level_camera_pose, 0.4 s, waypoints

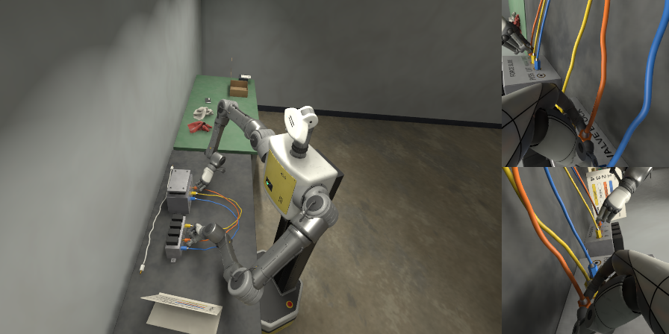R -223 1196 1134, -66 75 -11, 0 -14 -99, 2, tips 18 39 122, 18 66 123, 7 48 68, -11 46 60. L -209 1195 747, -71 66 -23, 7 -26 -96, 3, tips 18 -39 122, 19 -66 123, 7 -49 67, -11 -47 60. Base. Camera 2108, 7 65 75, 99 -10 0
R444799533434575489500486401002t500500500i500500500m500500500r500500500 L448799437429566477507474404003t500500500i500500500m500500500r500500500 B500500500

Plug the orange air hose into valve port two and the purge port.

R441799533434575489501486401000t508533481i508469480 L445799437429566477507474404000t505466481i507530480r500499499
